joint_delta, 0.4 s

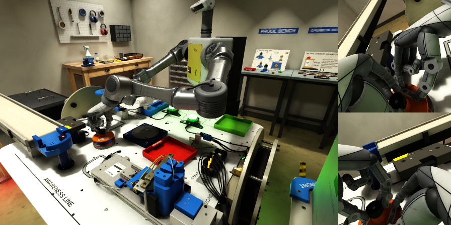R joints 62 8 -71 73 28 -30 105, 676 283 56, -13 78 -61, 99 15 -1, 17, tips 15 28 134, 17 74 135, 7 47 80, -11 43 71. L joints 42 65 -45 109 58 -59 29, 671 318 72, -1 1 -100, -92 38 1, 23, tips 15 -31 133, 25 -71 135, 7 -70 134, -11 -44 65. Torso joints 712. Base. Camera 563 1048 450, -24 -88 -40, -97 26 0

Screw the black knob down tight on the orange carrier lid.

R492494499487484505498506t499493501i500500500m500500499r500500500 L560499500384826504003484t502470489i498515495m499511496r500499496 T499 B500500500
